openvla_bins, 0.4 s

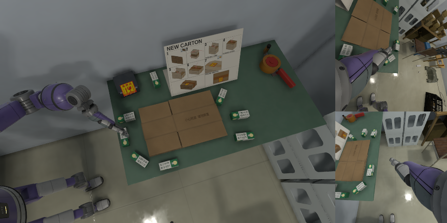R -64 403 633, -45 -21 87, 86 14 49, 28, tips 56 104 74, 26 140 101, 4 153 102, -17 144 98. L -264 133 787, -3 100 5, -77 1 -64, 30, tips 55 -104 75, 27 -143 96, 4 -153 102, -18 -145 97. Base. Camera 987, 0 -35 -94

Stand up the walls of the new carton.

149 167 152 162 93 187 75 128 128 128 128 128 128 128 128 128 128 128 128 128 129 131 56 88 99 77 128 128 128 128 128 128 128 128 128 128 128 128 128 128 128
